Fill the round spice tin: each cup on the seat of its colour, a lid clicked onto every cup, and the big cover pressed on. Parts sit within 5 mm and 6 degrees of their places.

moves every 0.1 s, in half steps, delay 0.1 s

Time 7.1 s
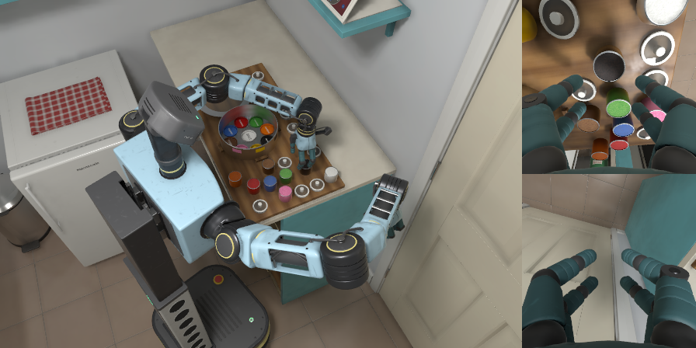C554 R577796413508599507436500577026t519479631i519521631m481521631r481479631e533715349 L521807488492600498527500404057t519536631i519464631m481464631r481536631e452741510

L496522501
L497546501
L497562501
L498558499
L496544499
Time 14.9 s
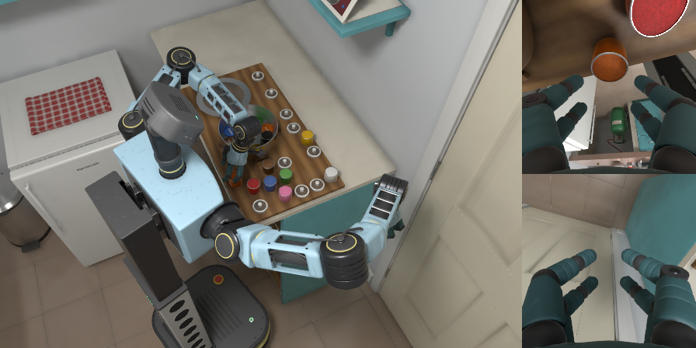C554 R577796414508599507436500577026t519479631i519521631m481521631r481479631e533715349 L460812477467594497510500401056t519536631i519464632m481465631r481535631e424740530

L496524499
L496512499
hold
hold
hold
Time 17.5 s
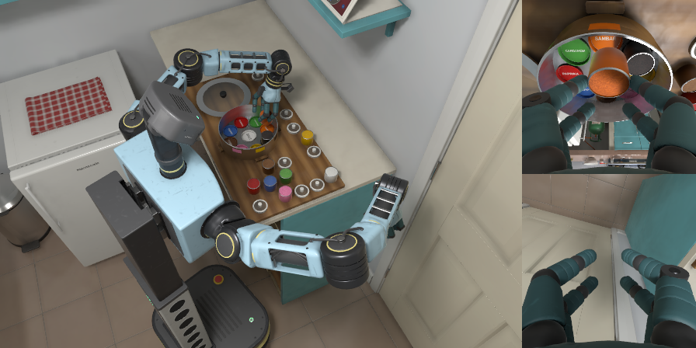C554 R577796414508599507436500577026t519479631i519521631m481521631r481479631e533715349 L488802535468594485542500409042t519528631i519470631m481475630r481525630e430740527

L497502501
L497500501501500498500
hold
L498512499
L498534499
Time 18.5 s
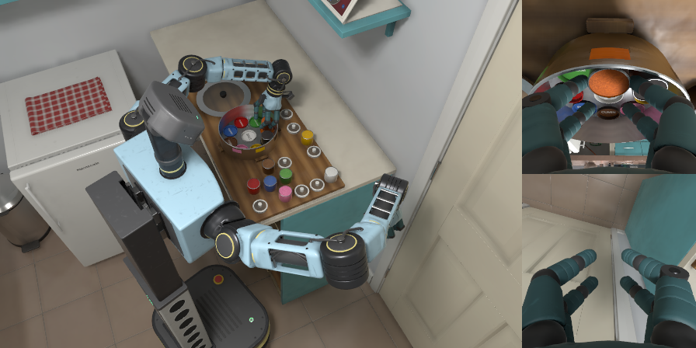C554 R577796414508599507436500577026t519479631i519521631m481521631r481479631e533715349 L488814536469594486542500409042t519528631i519470631m481475630r481525630e432745526

L496506499
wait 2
L498500499
hold
Lt500499500i500502500
L498498499t500501500i500500501
L498496499t500502500i500498500m500498500r500502500
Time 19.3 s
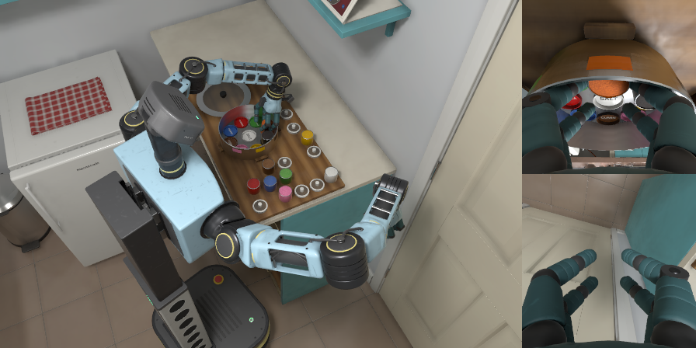C554 R577796414508599507436500577026t519479631i519521631m481521631r481479631e533715349 L488816536469594486542500409042t519528631i519470631m481475630r481525630e433746526

Lt500504500i500496500m500495500r500505500
L497482497
L495452492i500498500
L489434464501494498500i500501500m500497500r500503500
L480436420502486494500i500501500m500497501r500503501e456458520
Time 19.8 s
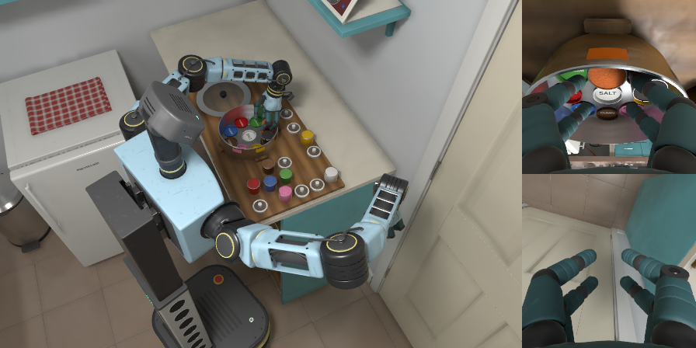C554 R577796414508599507436500577026t519479631i519521631m481521631r481479631e533715349 L488811535470594486542500409050t519532631i519467631m481471630r481529630e432745526

L474454382505478491500
L470472359507470488500m500498500
L470488353507466486500m500499500r500501500
L470498353507462486500m500499500r500501500
L472500354509460486500
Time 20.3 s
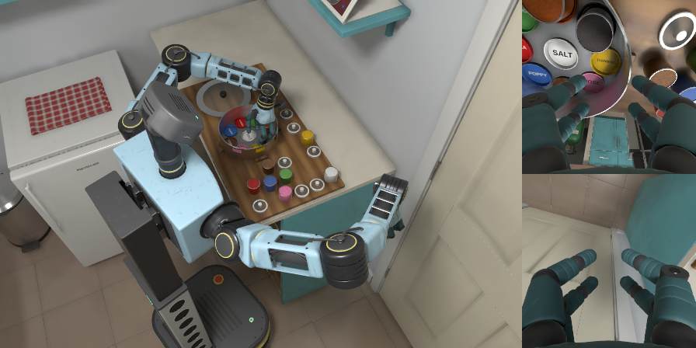C554 R577796413508599507436500577026t519479631i519521631m481521631r481479631e533715349 L484804509481597487558501419049t519532631i519467631m481468631r481532631e421737531

L472502354509460486500e508488496
L472504352509462488500e530484487
L472508354508466490500
L475512370507472492500
L478518396504482495500
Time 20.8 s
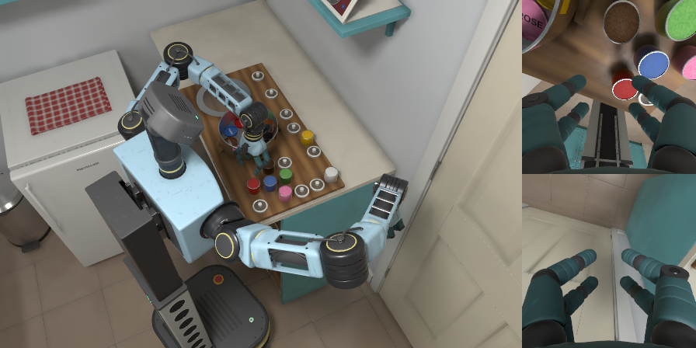C554 R577796414508599507436500577026t519479631i519521631m481521631r481479631e533715349 L478805477493599492579501438049t519532631i519467631m481468631r481533631e423734530

L484518433501488496500
L491512465
hold
hold
hold
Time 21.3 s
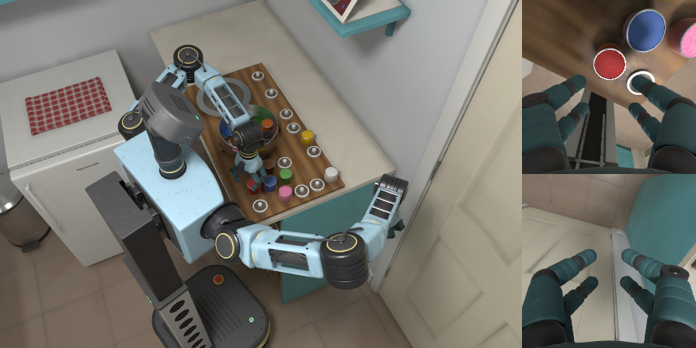C554 R577796414508599507436500577026t519479631i519521631m481521631r481479631e533715349 L476807465496600493583500444049t519532631i519467631m481468631r481533631e431734526

hold
L501506503t500504500i500496500m500496500r500504500
L502516505
L502528505
L499540504
L497548501
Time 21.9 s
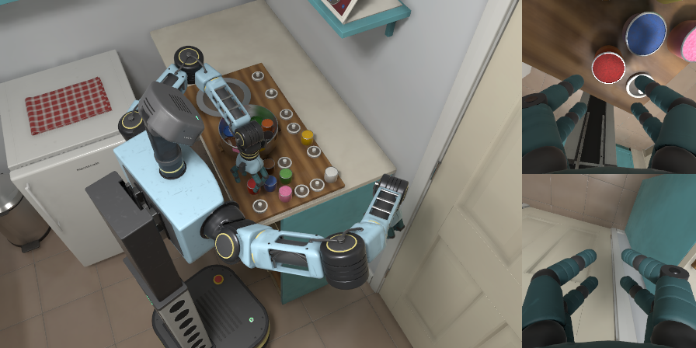C554 R577796413508599507436500577026t519479631i519521631m481521631r481479631e533715349 L477810466496600493583500444056t519536631i519464631m481464631r481536631e432736526

L496552501500502500500
L496542501
L496528501
hold
L498504499
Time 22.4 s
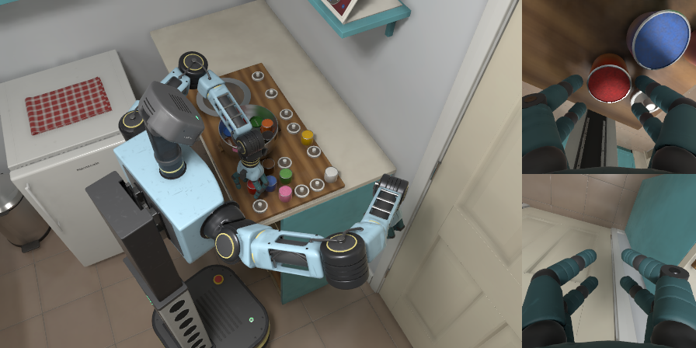C554 R577796414508599507436500577026t519479631i519521631m481521631r481479631e533715349 L477820466495600493582500443057t519536631i519464631m481464631r481536631e433741526

hold
hold
hold
Lt500488500i500512500m500512500r500488500
hold
Lt500489500i500511500m500511500r500489500
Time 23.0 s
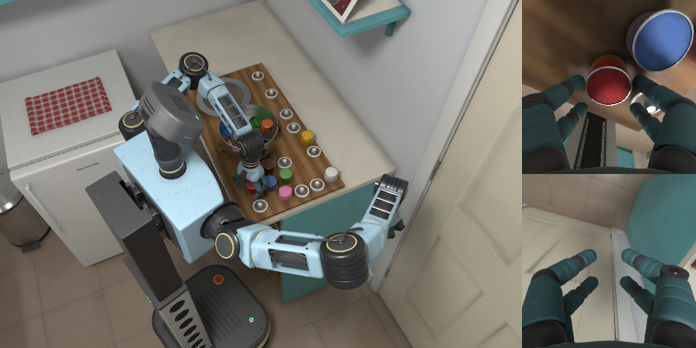C554 R577796413508599507436500577026t519479631i519521631m481521631r481479631e533715349 L477820466495600493583500444043t519528631i519470631m481471631r481529631e433741525

Lt500498499i500504499m500503499r500497499
L497484503m500501499r500499499
L496456505500498500500t500499499i500505498
L494426523500494500500i500505499
L490408552500486500500i500504499
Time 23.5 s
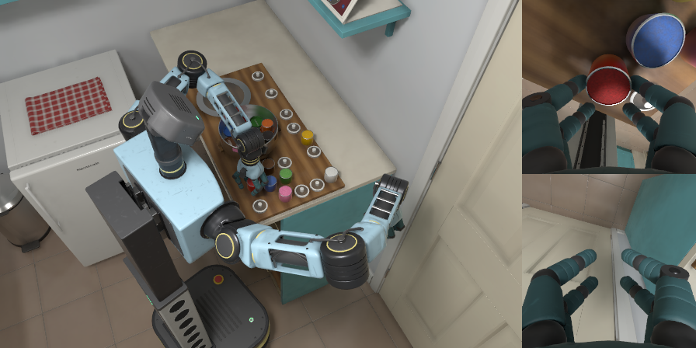C554 R577796414508599507436500577026t519479631i519521631m481521631r481479631e533715349 L477816467495600493583500444043t519529631i519470631m481475630r481525630e433740526

L485414582500476500500e420456528
L484434605500466500500
L481460617500458500500
L484480622501452503500
L485492620501448503500t500495500i500506500m500502500r500498500
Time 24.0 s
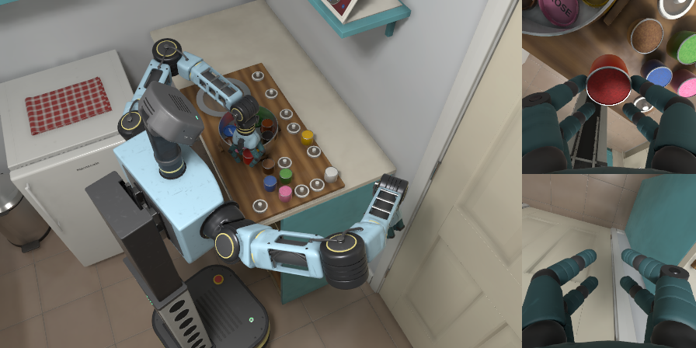C554 R577796414508599507436500577026t519479631i519521631m481521631r481479631e533715349 L475801486498600492593499464043t519529631i519470631m481475630r481525630e415732532

L485496618502446501500
L485500618502444501500
L485500620502444501500
L484502622502446501500
L485502624502448501500e462504499
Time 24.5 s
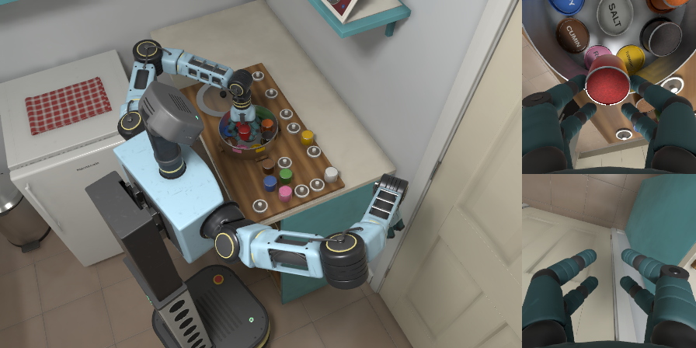C554 R577796414508599507436500577026t519479631i519521631m481521631r481479631e533715349 L472800513500600491600500505042t519528631i519470632m481477630r481523630e399735534

L485508624502452501500e473502499
L484516626502456501500
L484526609502464501500
L485536582502476501500
L491534548503486499500
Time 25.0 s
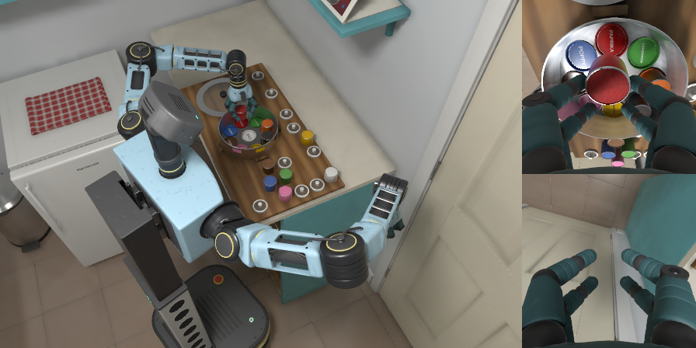C554 R577796414508599507436500577026t519479631i519521631m481521631r481479631e533715349 L469804539503600491593501538042t519528631i519470632m481477630r481523630e392736534

L494522523
hold
L498502499502500501500
hold
hold
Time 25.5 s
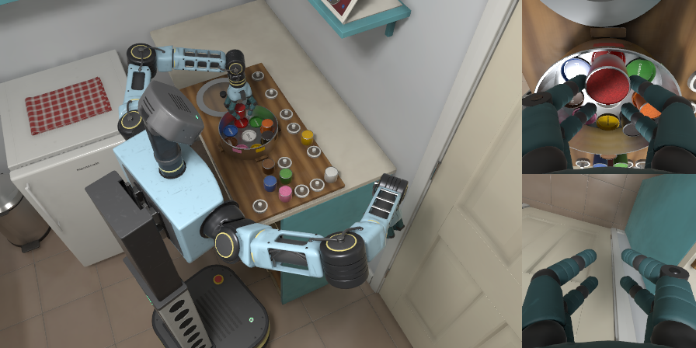C554 R577796414508599507436500577026t519479631i519521631m481521631r481479631e533715349 L468807544503600492591500541042t519528631i519470632m481477630r481523630e392738534

L499520497
L499542496
L499556496
L501554498
L500540500
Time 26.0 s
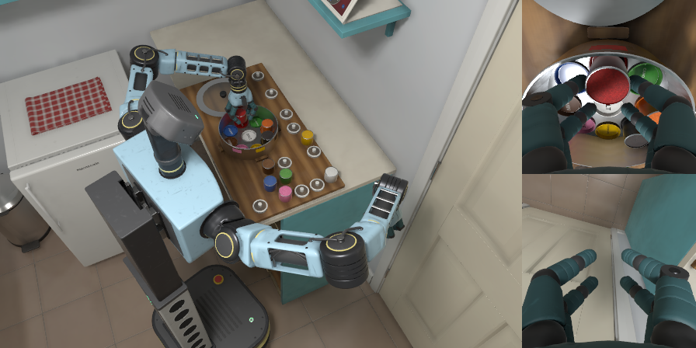C554 R577796414508599507436500577026t519479631i519521631m481521631r481479631e533715349 L469815543503600492591501541042t519528631i519470632m481477630r481523630e394740534

L498526499
hold
hold
hold
Lt500498500i500503499
L499498497t500499500i500499500
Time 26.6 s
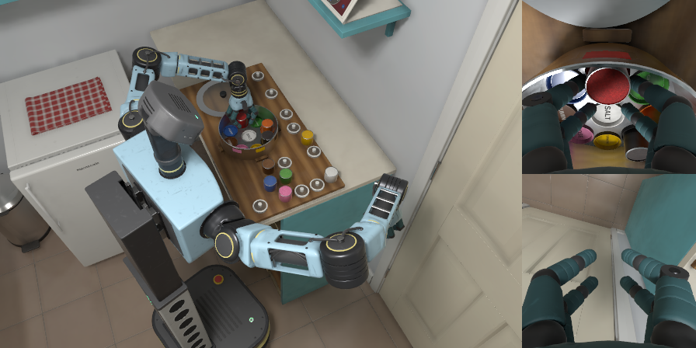C554 R577796414508599507436500577026t519479631i519521631m481521631r481479631e533715349 L469819543503600493591500541043t519528631i519470632m481477630r481523630e395742534

Lt500502500i500498500m500498500r500502500
L499494497t500504500i500496500m500495500r500505500
L504470495t500506500i500495500m500492501r500508501
L516442486500496500500t500503500i500497500m500493501r500507501
L543426462498490499500i500501500m500495501r500505501e528470499
L573428439496484499500m500497500r500503500
L596448422493476495500m500498500r500502500
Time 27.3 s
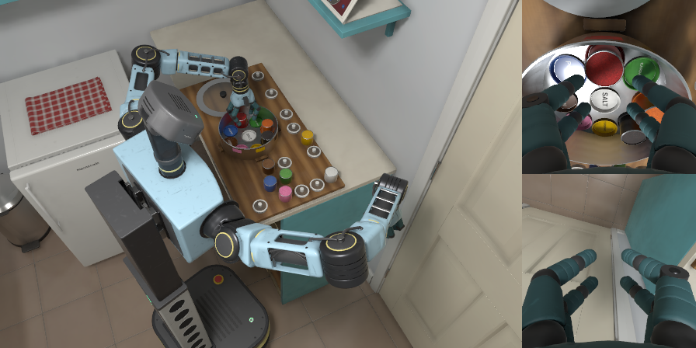C554 R577796414508599507436500577026t519479631i519521631m481521631r481479631e533715349 L472811541503600493590500543052t519533631i519465632m481469631r481531631e396739534

L607468415493470495500
L610484414491466495500
L608492413490464492500
L605496415491462490500e589498477
L604498416491460490500
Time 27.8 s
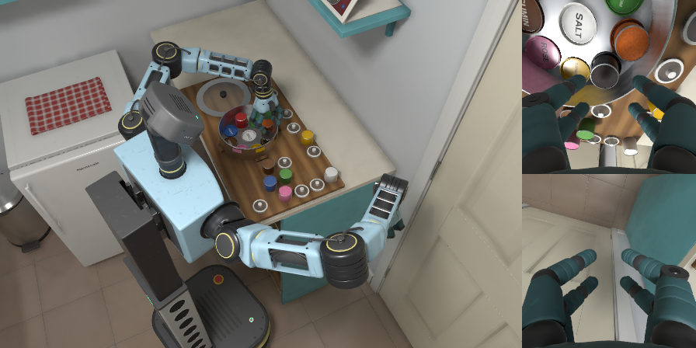C554 R577796414508599507436500577026t519479631i519521631m481521631r481479631e533715349 L495804523508599489578501562050t519533631i519467632m481468631r481532631e415736532

L604498418491458488500
L604498418491458488500
L604498418493458489500
L604498416494460487500
L604500416496462488500
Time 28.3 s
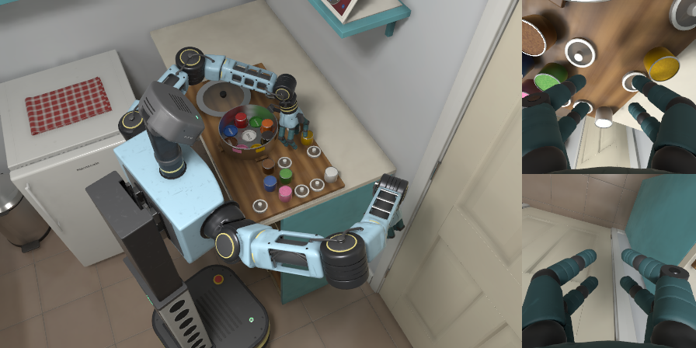C554 R577796414508599507436500577026t519479631i519521631m481521631r481479631e533715349 L519804504519597487555501583050t519533631i519467632m481468631r481532631e434736525

L605500415496464488500
L604502416498466489500
L599506419498470489500
L581512434499478491500
L560514451498486493500
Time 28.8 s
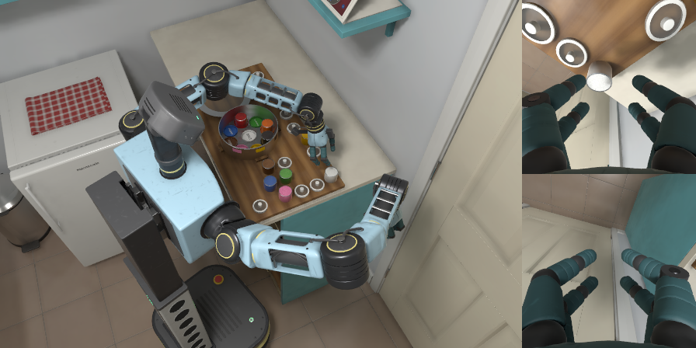C554 R577796413508599507436500577026t519479631i519521631m481521631r481479631e533715349 L544804486528595490531500595050t519533631i519467632m481468631r481532631e454739508

L533512474
hold
hold
L496500501
hold
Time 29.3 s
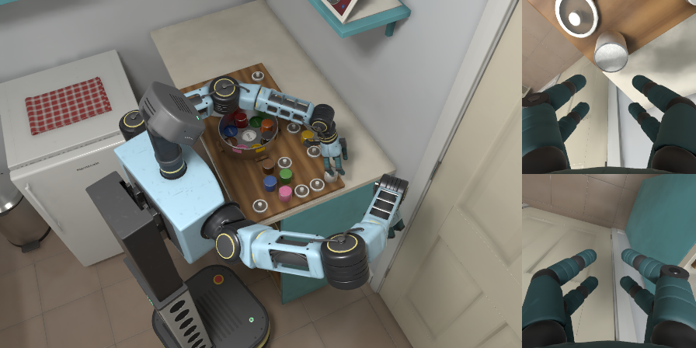C554 R577796414508599507436500577026t519479631i519521631m481521631r481479631e533715349 L552806479531595491525501597050t519533631i519467632m481468631r481532631e460742499

L496500501t500503500i500497500m500496500r500504500
L493504502501498498500
L490512505
L492522505501498498500
L494532504
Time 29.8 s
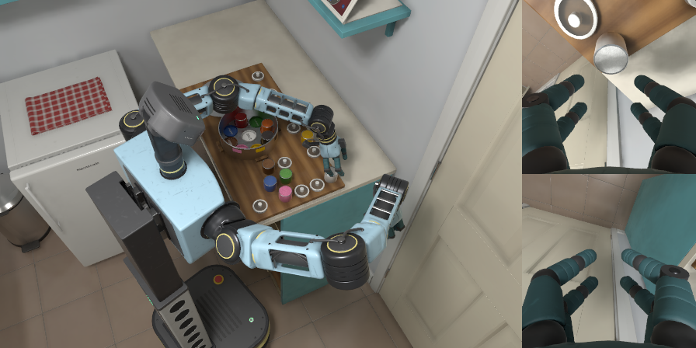C554 R577796413508599507436500577026t519479631i519521631m481521631r481479631e533715349 L552807479532594492524500597055t519536631i519465632m481465631r481535631e459742500

L495538502
L496540501
L496534501
L496524501
hold
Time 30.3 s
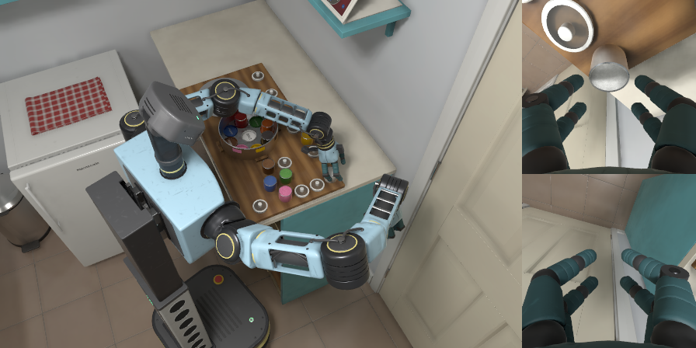C554 R577796413508599507436500577026t519479631i519521631m481521631r481479631e533715349 L551815480532594492524500597056t519536631i519464632m481464631r481536631e460746499

L496504499
hold
hold
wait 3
L496496501
hold
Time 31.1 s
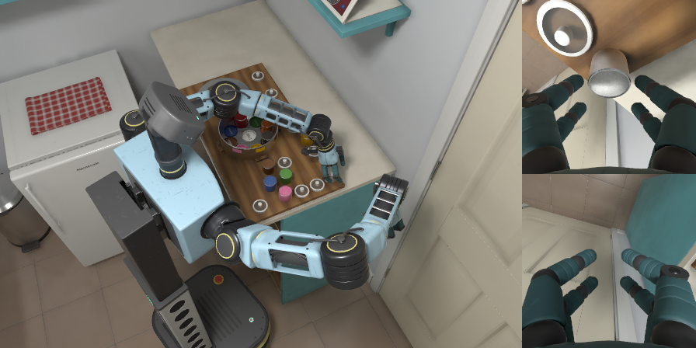C554 R577796414508599507436500577026t519479631i519521631m481521631r481479631e533715349 L551817480532594492524500597056t519536631i519464632m481464631r481536631e460747499

hold
hold
L496498501t500494500i500506500m500506500r500494500
Lt500488500i500512500m500512500r500488500
Lt500488500m500512500r500488500
Lt500496499i500506498m500506499r500494499
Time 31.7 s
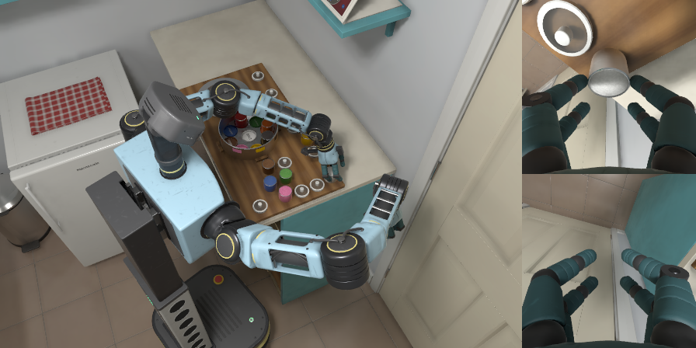C554 R577796414508599507436500577026t519479631i519521631m481521631r481479631e533715349 L551817480532594492524500597043t519529632i519470632m481471631r481529631e460747499

L496494501i500506498m500502499r500498499
L493468502
L487436506i500505499
L467408520500504500500
L442396537500508500500e451434565
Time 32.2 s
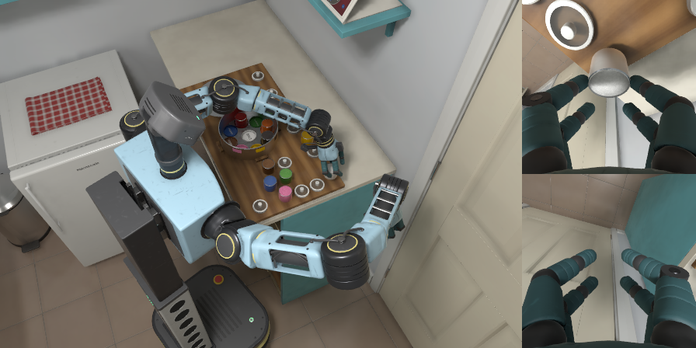C554 R577796413508599507436500577026t519479631i519521631m481521631r481479631e533715349 L550810480533594492524500597042t519529631i519471631m481475630r481525630e459744501

L412410555498514499500e426438586
L392436570498520499500
L379466577499524502500
L376484579499528502500
L374494578499530502500
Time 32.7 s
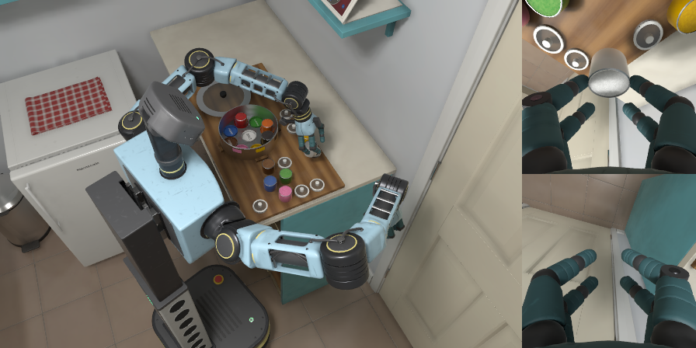C554 R577796414508599507436500577026t519479631i519521631m481521631r481479631e533716349 L530795494532594488536499593042t519529631i519471631m481475630r481525630e441732519

L374498578499530502500
L374500578499530502500
L373500580499532502500
L373502580499530502500
L373506580499528502500e385512514
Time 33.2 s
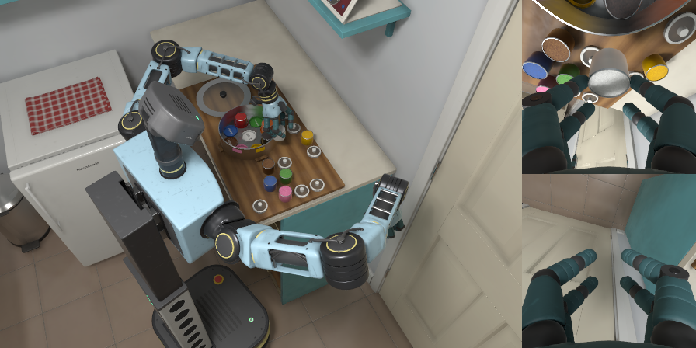C554 R577796414508599507436500577026t519479631i519521631m481521631r481479631e533716349 L503794511529594481557499582042t519529631i519471631m481475630r481525630e414734532

L378518579501524503500
L387530572501520503500
L413542554499514502500
L443548535499510502500
L470536517
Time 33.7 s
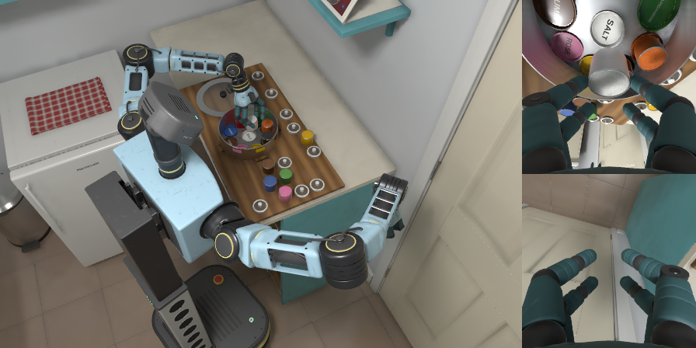C554 R577796414508599507436500577026t519479631i519521631m481521631r481479631e533716349 L479800526526594476569500573042t519529631i519471631m481475630r481525630e390738534

hold
L496504501
hold
hold
hold
hold
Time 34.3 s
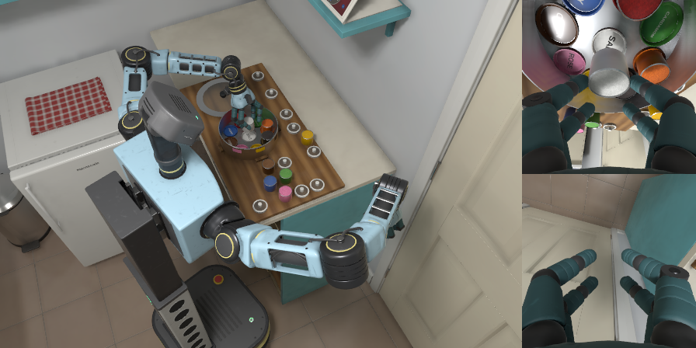C554 R577796414508599507436500577026t519479631i519521631m481521631r481479631e533716349 L477804527524594476570500572042t519529631i519471631m481475630r481525630e388740533

hold
L501500498
hold
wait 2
L498520499
L496544499
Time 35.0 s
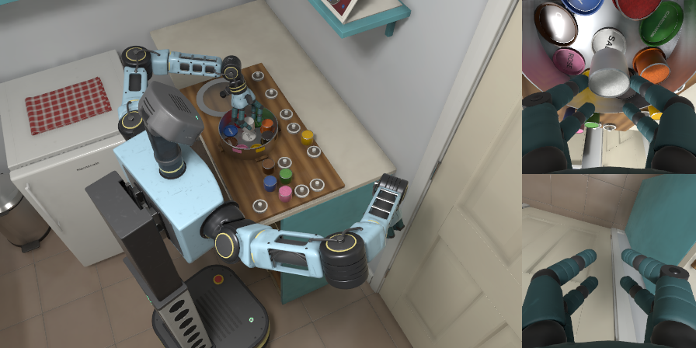C554 R577796414508599507436500577026t519479631i519521631m481521631r481479631e533716349 L477804527524594476570500572042t519529631i519471631m481475630r481525630e388740533

L496558499
L498554499
L498540499
L498526499
hold
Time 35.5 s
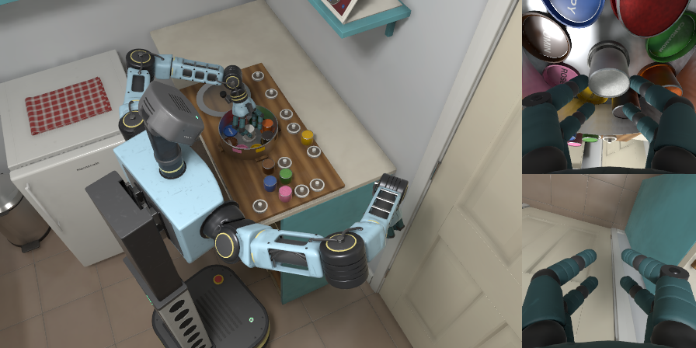C554 R577796414508599507436500577026t519479631i519521631m481521631r481479631e533716349 L477815528524594476570500572042t519529631i519471631m481475630r481525630e390743534

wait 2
Li500503500
L498498499t500499500i500501500
Lt500501500i500499500m500499500r500501500
L499492496t500504500i500497500m500496500r500504500
L505468487500498500500t500504500i500496500
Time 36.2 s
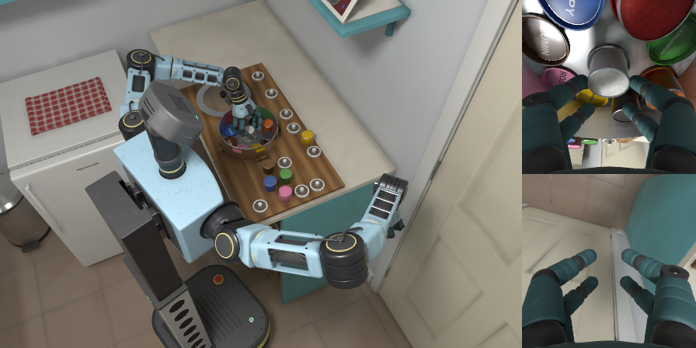C554 R577796414508599507436500577026t519479631i519521631m481521631r481479631e533716349 L477816528524594476570500572044t519530631i519469631m481475630r481525630e390743534

L516442474500494500500i500497500m500495500r500505500
L538434441500486500500t500501500i500499500m500496501r500505501e525474502
L562442412500476500500m500496501e552468504
L576462389500468500500
L582478383500462500500
